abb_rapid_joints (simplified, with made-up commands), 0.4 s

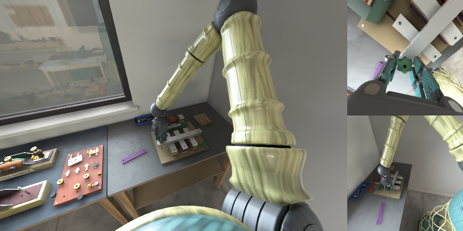R joints 135 28 12 119 -62 -32 -55, 629 -285 115, 0 1 -100, -98 -20 0, 35. Torso joints 776. Base. Camera 121 -48 757, 65 -43 -63, -55 -83 0
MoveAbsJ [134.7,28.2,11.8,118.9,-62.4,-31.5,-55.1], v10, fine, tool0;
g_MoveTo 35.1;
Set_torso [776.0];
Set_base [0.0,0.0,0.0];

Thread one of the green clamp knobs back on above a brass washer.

MoveAbsJ [136.1,18.0,4.6,119.2,-45.7,-22.8,-13.9], v150, fine, tool0;
g_MoveTo 24.9;
Set_torso [777.0];
